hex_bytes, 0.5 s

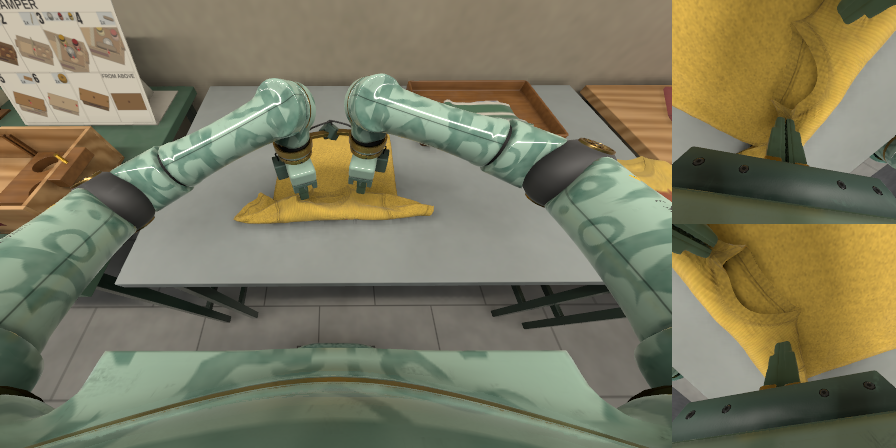R 60 422 340, 1 100 0, 23 0 97, 0. L -77 422 325, 0 100 -1, 34 -1 -94, 1. Base. Head 0 60. Camera 1272, 0 87 50, 100 0 0

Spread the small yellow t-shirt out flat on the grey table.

7F88027FD800800800E1B8018067E880180080DFCA800800800800800
